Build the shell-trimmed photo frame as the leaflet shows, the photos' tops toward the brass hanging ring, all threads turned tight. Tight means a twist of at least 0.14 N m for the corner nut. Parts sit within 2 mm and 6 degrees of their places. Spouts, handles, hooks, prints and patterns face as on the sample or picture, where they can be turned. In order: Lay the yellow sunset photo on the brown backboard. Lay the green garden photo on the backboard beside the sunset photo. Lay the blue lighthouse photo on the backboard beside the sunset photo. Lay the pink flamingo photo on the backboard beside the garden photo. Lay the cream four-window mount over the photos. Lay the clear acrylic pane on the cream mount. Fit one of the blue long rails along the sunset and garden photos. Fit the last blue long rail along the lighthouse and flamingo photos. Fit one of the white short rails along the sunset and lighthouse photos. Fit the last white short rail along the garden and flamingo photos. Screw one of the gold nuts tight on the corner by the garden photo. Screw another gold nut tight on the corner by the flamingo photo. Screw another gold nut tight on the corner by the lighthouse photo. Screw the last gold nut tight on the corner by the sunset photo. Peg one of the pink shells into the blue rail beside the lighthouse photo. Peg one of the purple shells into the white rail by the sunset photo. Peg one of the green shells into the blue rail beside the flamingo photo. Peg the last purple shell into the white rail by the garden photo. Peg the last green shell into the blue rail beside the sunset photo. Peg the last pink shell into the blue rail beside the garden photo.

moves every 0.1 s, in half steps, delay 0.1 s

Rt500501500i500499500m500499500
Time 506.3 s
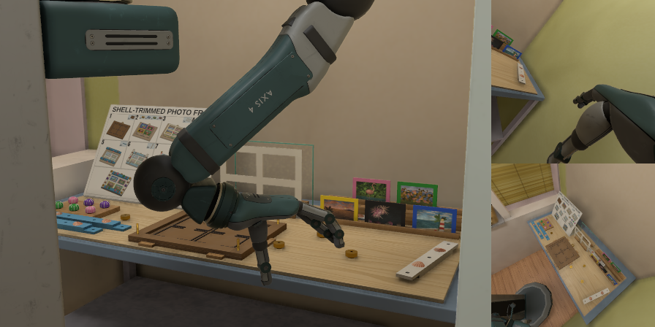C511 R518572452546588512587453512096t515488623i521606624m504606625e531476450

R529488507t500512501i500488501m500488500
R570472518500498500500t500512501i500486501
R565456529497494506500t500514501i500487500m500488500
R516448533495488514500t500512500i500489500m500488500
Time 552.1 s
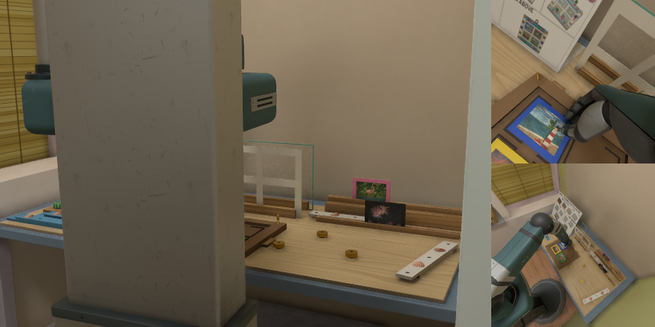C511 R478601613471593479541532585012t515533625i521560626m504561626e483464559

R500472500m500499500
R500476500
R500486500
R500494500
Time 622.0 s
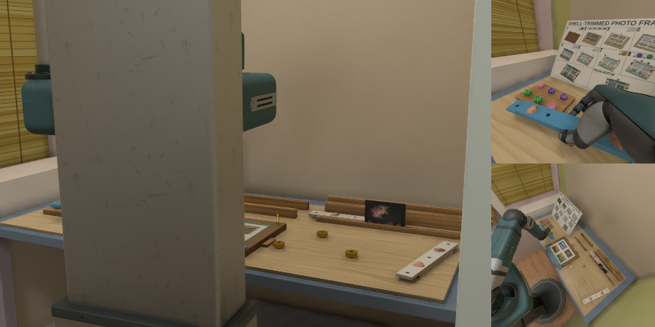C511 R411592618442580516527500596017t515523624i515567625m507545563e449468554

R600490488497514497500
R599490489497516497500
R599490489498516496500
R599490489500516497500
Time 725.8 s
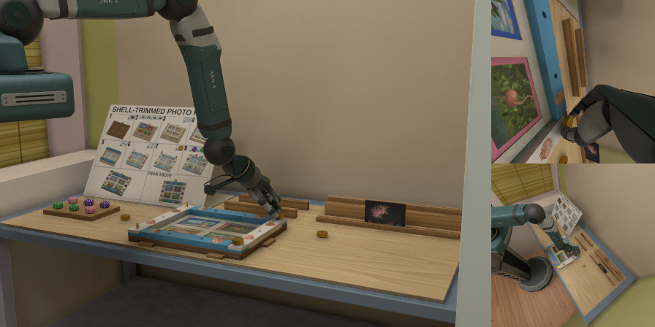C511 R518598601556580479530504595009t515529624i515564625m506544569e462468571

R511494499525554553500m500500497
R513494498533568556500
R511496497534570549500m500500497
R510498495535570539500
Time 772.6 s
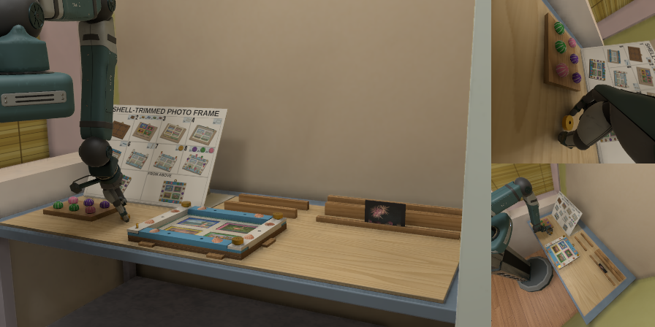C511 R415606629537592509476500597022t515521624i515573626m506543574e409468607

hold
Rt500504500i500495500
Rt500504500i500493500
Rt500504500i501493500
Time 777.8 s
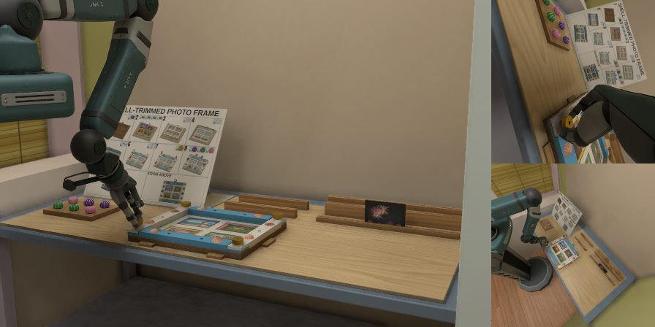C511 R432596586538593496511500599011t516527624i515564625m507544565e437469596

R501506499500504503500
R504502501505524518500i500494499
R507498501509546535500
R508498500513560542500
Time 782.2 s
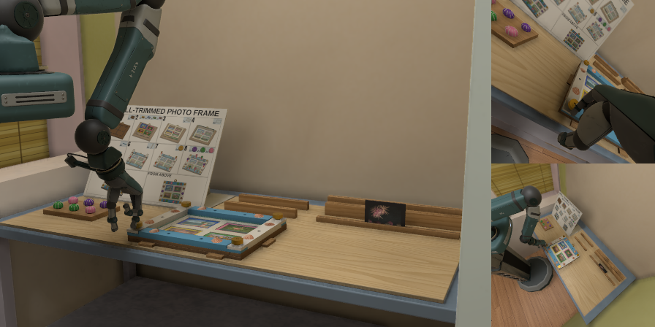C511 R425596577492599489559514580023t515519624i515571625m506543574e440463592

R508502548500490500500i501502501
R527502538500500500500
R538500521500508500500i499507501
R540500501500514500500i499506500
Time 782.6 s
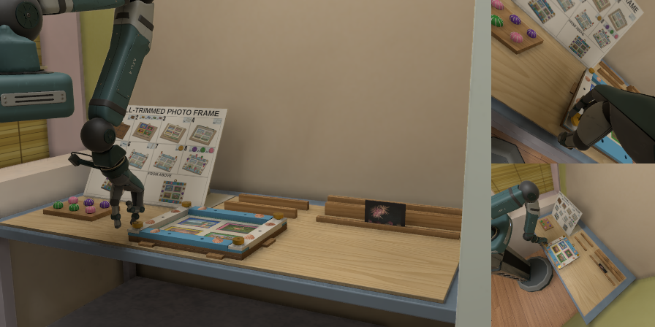C511 R428597585492599489557514581024t515519624i516573626m506543574e439459592

R530500479500514500500i498504500
R515500465500514500500i499501500
R495500461
R477502463i500497500
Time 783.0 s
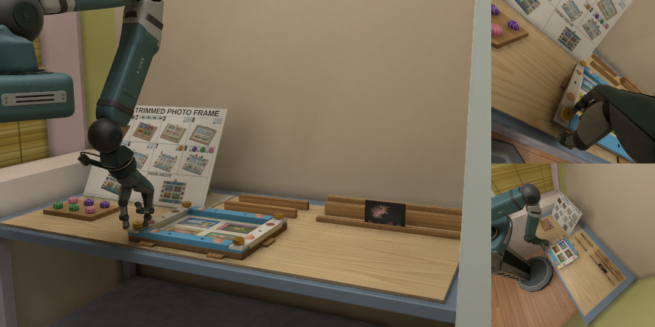C511 R432597579491599490564514575027t515519624i514579626m506543574e444460588

R463502478500492500500
R456500498500486500500i501493499
R466500526500482500500i502494499
R484502545500484500500i502498500
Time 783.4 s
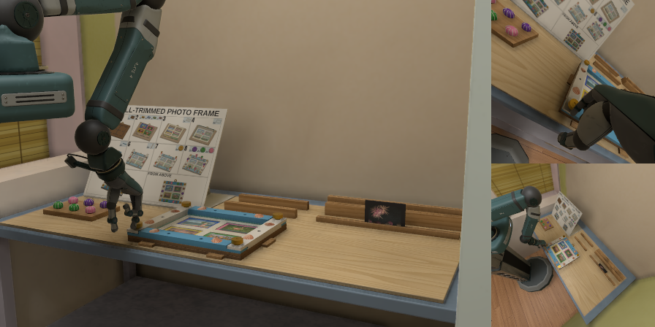C511 R425597576492599489560514579024t515519624i514573625m506543574e442463590

R508502548i501502501
R527502538500500500500
R538500521500508500500i499508501
R541500502500512500500i498507501
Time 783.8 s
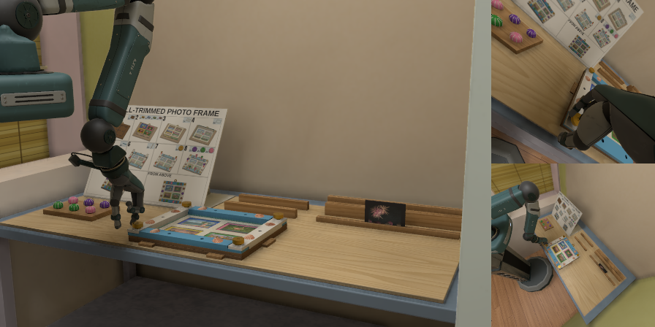C511 R427597584492599489557514581023t515519624i517570625m506543574e438460593

R537500480500516500500i498504500
R529500467500516500500
R517500475500512500500
Ri500499500
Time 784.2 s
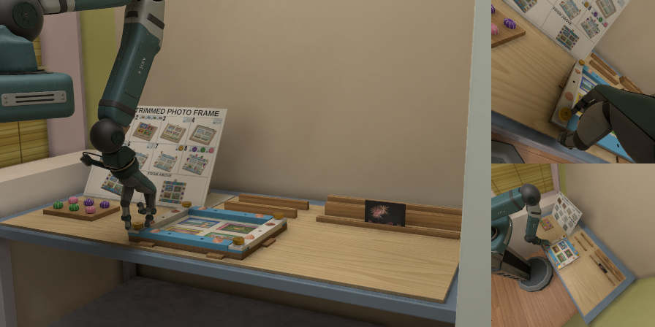C511 R434597580491599490566514574026t515519624i515576625m506543574e445459587

Ri500498500
hold
R498500496
R486498485
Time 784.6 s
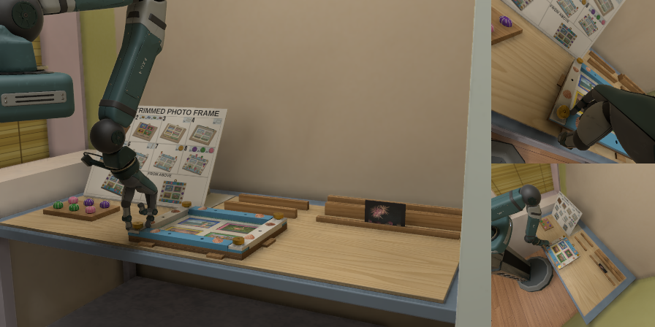C511 R434597580491599490566514574025t515519624i515575625m506543574e445459587

R472498472500498500500
R459498477500492500500
R456500490500486500500
R463502515500484500500i501499500
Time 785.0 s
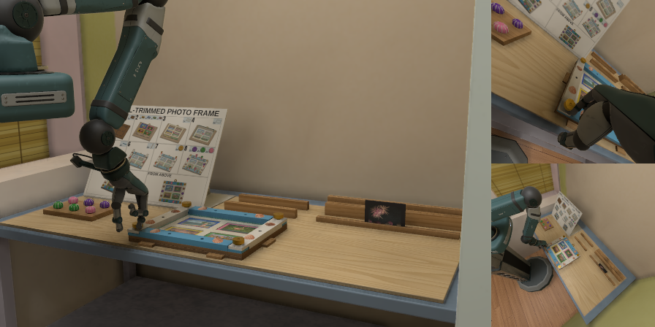C511 R427596576492599489562514577025t515519624i514575625m506543574e443463590

R478502537500484500500
R500502545500488500500
R521500543500496500500
R534500528500506500500i499507501
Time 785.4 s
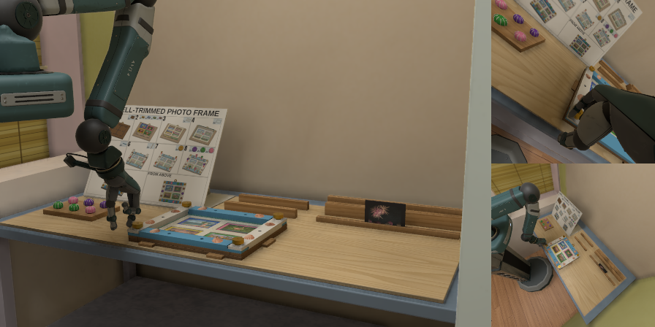C511 R426597582492599488556514582021t515519624i517566624m506543574e438460593

R543502512500512500500i498511501
R540502488500514500500i498512501
R529500467500516500500i497507500
R506500460500512500500i498501500
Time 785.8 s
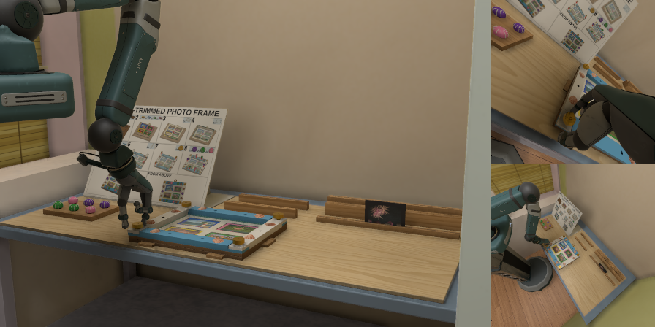C511 R432597581491599489563514576027t515519624i515579625m506543574e443459589

R487500461i499498500
R469500472500496500500i500496500
R458500487500488500500i501494500
R455500508500482500500i502493500
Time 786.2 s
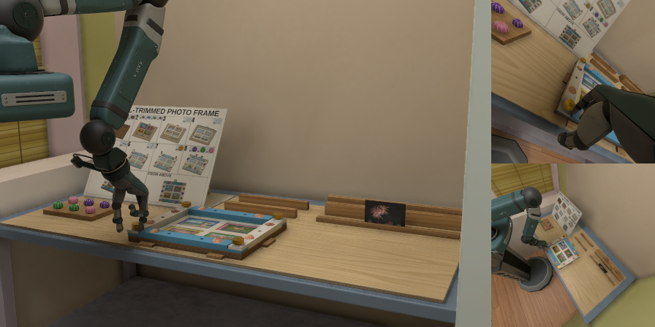C511 R429597576491599489563514576027t515519624i513579625m506543574e445462588

R462500527500480500500i502494500
R482502541500484500500
R502500545500490500500i501500500
R523500543501498501500i500502500
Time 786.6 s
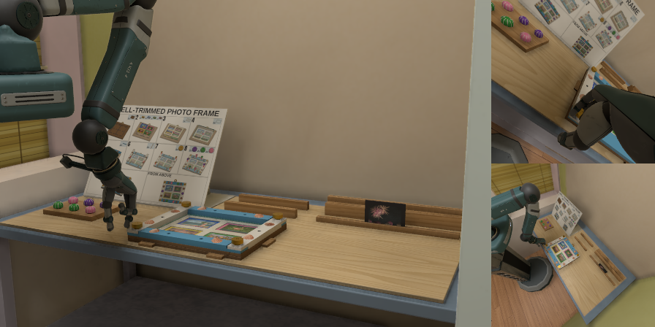C511 R424597582493599488554514583024t515519624i516572625m506543574e436461595

R533500532501502499500
R540504515505490483500
R538508497505470467500
R519508491498442452500
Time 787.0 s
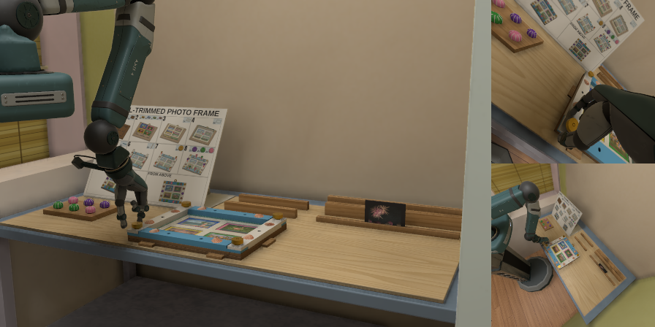C511 R430597586501599490550508586024t515519624i515574625m506543574e438460593

R500506494489422444500
R490506496488416435500
R487508496494422432500
R491506495498450455500
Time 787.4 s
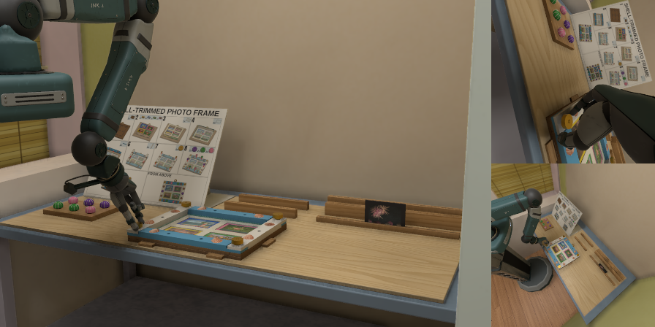C511 R432598586545589497502502600024t515519624i515574625m506543574e437470596

R496504496499480480500i500501500
R499502499
hold
Rt500506500i500494500
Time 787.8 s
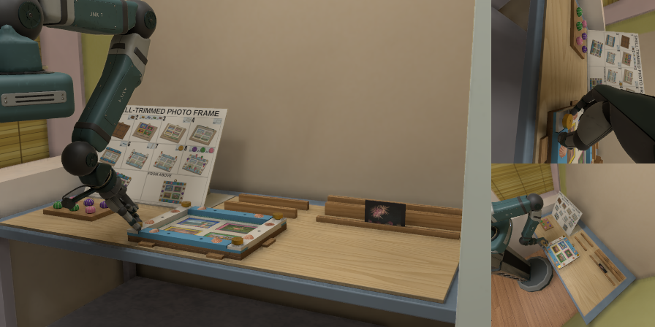C511 R432598585558582504487504599025t515519624i515574625m506543574e435479598

R497502500t500502500i500497500
R496502502500498500500t501510498i502490498m500500498
Rt502519495i503480495m500500497
Rt502525493i504475493m500500497
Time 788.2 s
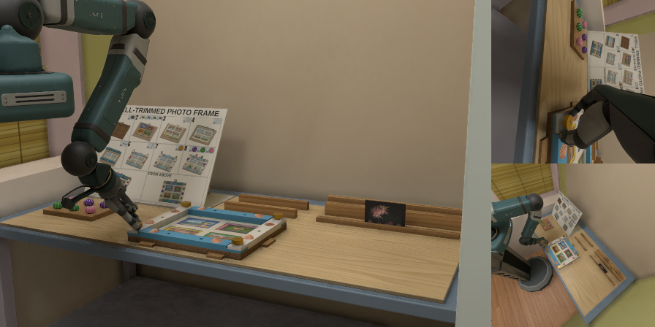C511 R431598586558582505486503599010t516528623i516565624m506543572e434479598

Rt501517495i502485495m500500497
R499500499t501515496i501487496m500500497
Rt502517495i502485495m500500497
R500500500499504504500t501511497i501491498m500500497
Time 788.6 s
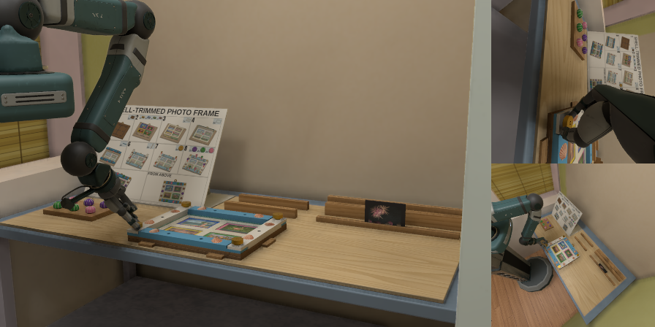C511 R431598586558582505486503599009t515529623i516564624m506543568e434479598

R504498501498524526500t502507498i501495499m500500497
R507496504500546545500t502510498i501492498m500500497
R510496504503558551500t502509498i501493498m500500497
R511498502505562548500t502508498i501494498m500501498
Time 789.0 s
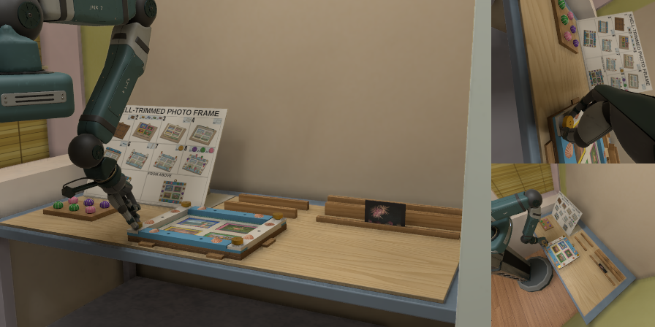C511 R431598586535594493512503599010t514529624i516564624m506543564e436469596

R510498501511562542500t503511497i501492498
R510498498515560537500t503513496i501489497m500501499
R508500497516560533500t504516495i502487496
R508500497520560532500t504518494i502484495
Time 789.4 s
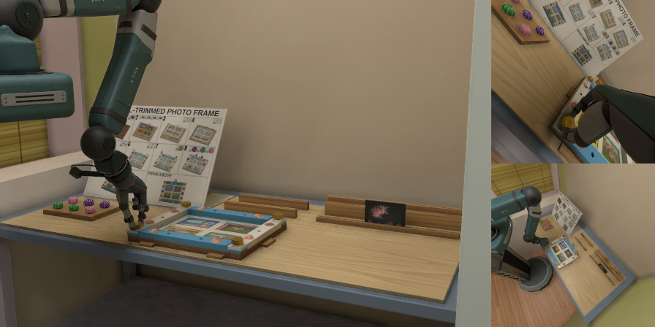C511 R432598586504600494552503585010t513529623i516564624m506545563e440465593

R507500495523560529500t505520493i502482494
R507500493527560527500t508521493i503481493
R507500490531562525500t510522493
R505502488537562522500t508524492i503480493
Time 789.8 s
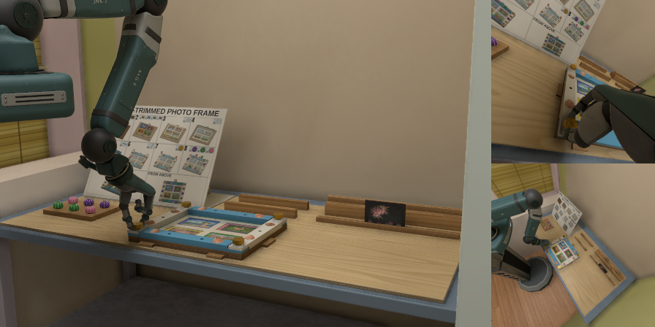C511 R432598586487598512579503561008t514530623i517562624m506545563e443467591

R504504487544560520500
R504504487546556517500
R502502486532538513500
Rt499518493
